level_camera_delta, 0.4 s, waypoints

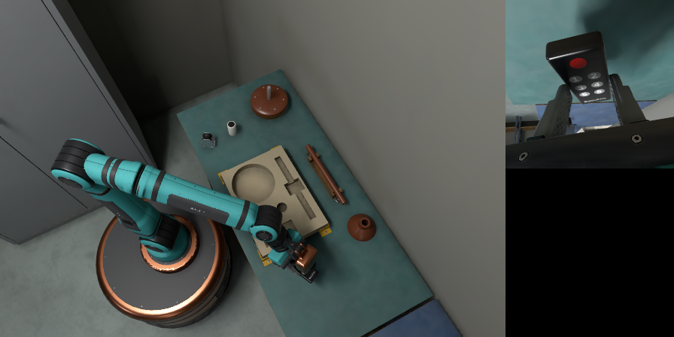R 85 1274 271, 45 81 -36, 62 0 79, 44. Camera 2209, -5 90 43, 100 5 0

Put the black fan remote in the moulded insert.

R476493549500437500490
